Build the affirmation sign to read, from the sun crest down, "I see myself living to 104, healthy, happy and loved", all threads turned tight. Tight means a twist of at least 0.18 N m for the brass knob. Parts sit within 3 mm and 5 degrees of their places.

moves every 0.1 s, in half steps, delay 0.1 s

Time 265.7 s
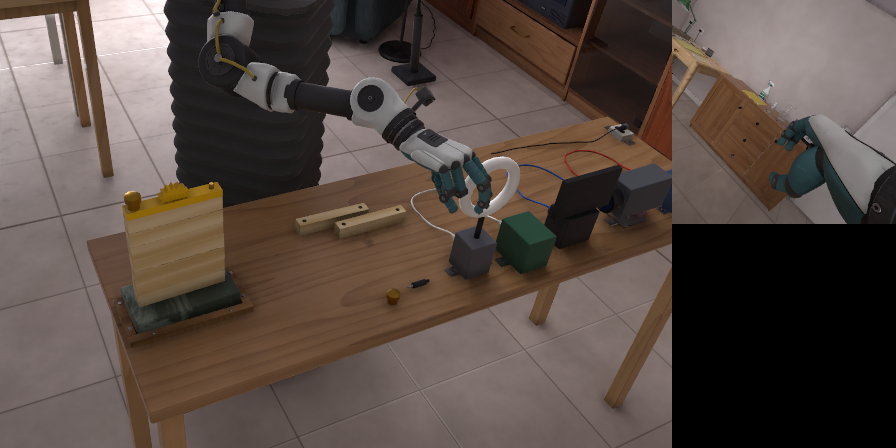C539 R567673480541583463562445444042t515519624i524575625m506575625r490540566l478539559e464657553

R482544513510494512500
R473562518514492516500
R463574519518488521500
R458580521519488524500
R456582520520488526500
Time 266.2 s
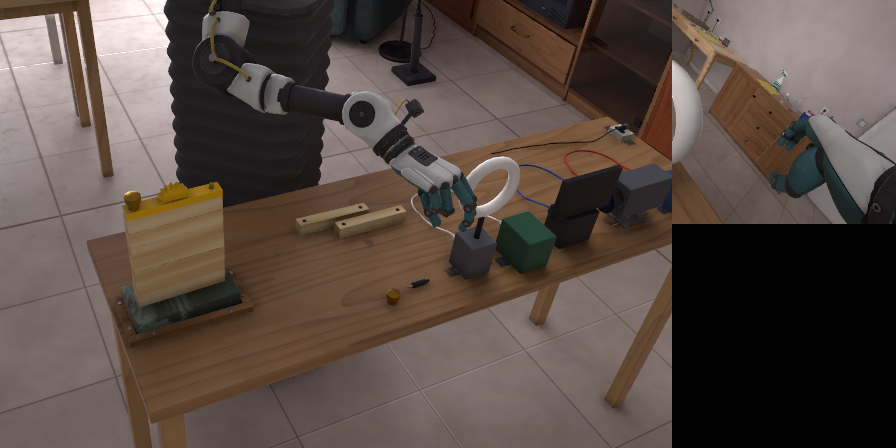C539 R562686483533591474571458444042t515519624i524575625m506575625r490540566l478539559e461657553

R455586517519490528500
R459586515519492528500
R460586516519494528500
R468582515518496527500
R473576513515496523500
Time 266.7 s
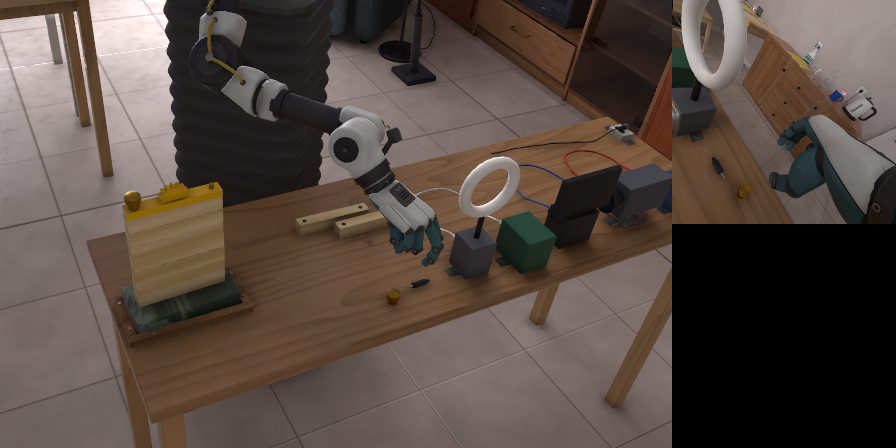C539 R550708487512599492582485445042t515519624i524575625m506575625r490540566l478539559e461657553

R482558509510498516500
R487538507
R494516503503500504500
hold
R499496502
